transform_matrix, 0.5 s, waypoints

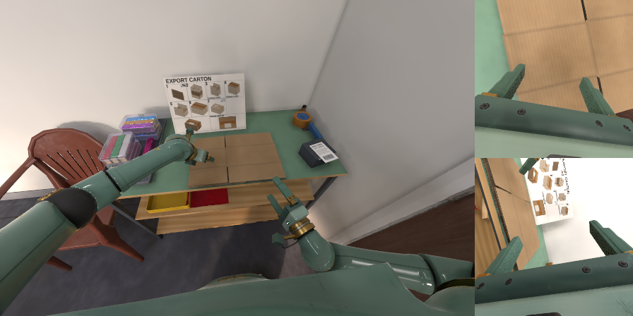R 369 -160 159, 94 33 0, -1 2 100, 110. L 614 94 75, 48 -24 -84, -41 -91 2, 90. Base. Head -7 50. Camera 128 -9 632, 64 -8 -77, -12 -99 0
right matrix: -0.334 -0.009 0.943 0.369 0.942 0.024 0.334 -0.160 -0.026 1.000 0.000 0.159; gripper: 0.110
left matrix: 0.773 -0.412 0.482 0.614 -0.336 -0.911 -0.239 0.094 0.538 0.023 -0.843 0.075; gripper: 0.090
base: 0.000 0.000 0.000
head: -0.121 0.872

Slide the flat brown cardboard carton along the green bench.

right matrix: -0.334 -0.009 0.943 0.368 0.942 0.024 0.334 -0.160 -0.026 1.000 0.001 0.159
left matrix: 0.764 -0.425 0.485 0.613 -0.342 -0.905 -0.254 0.094 0.547 0.028 -0.837 0.017
head: -0.118 0.872
